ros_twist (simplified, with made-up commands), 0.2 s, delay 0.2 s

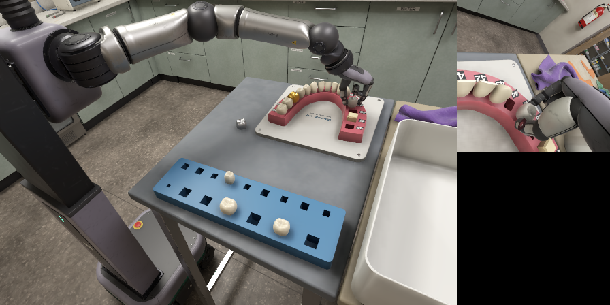R 430 -674 55, -1 -1 -100, 40 -92 1, 13, tips 13 21 105, 13 54 106, 5 38 53, -9 36 47. Base. Camera -245 -760 477, 58 46 -67, 52 -84 -13

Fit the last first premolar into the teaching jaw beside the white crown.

twist: {linear: {x: -0.026, y: 0.011, z: 0.104}, angular: {x: 0.00, y: 0.00, z: 0.09}}
gripper: {position: 0.024}
thumb: {thumb_x: 0.000, thumb_y: -0.009, thumb_z: 0.000}
index: {index_x: 0.000, index_y: 0.029, index_z: 0.000}
middle: {middle_x: 0.000, middle_y: 0.000, middle_z: 0.025}
ring: {ring_x: 0.000, ring_y: -0.010, ring_z: 0.025}
cmd_vel: {linear: {x: 0.000, y: 0.000}, angular: {z: 0.00}}
